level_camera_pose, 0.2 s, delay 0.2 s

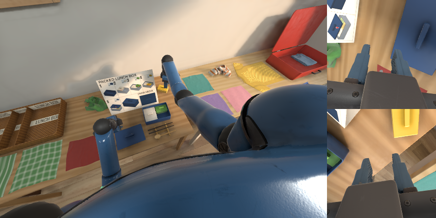R 25 675 650, 0 100 0, 26 0 97, 37. L -293 661 292, -8 89 46, 34 46 -82, 40. Base. Camera 1591, 0 85 52, 100 0 0
R506669412500600500526500597037 L427665323492589546534546418040 B500500500

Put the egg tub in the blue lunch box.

R505667417499600500530500595037 L427665323492589545534545418040
